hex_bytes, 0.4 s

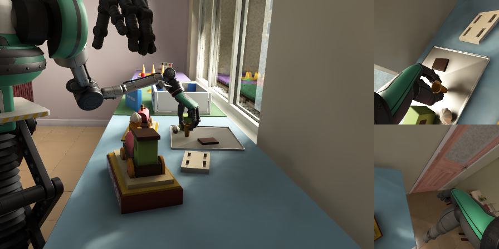R -101 4 460, 0 100 0, 78 0 -62, 96, tips 15 -12 123, 21 106 124, 4 106 125, -13 107 122, -28 104 102. L 16 328 1156, -1 100 0, -91 -1 41, 20, tips 15 -29 125, 24 -64 126, 6 -64 126, -10 -40 66, -22 -39 59. Base. Camera 1198, 1 27 96, 100 -5 0

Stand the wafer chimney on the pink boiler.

8008008008008008000008008008008008008008008008008008008008008008008008007CF800800800F4680B7D17E67F58327F68008147F28018027CE8077F47E1800800800
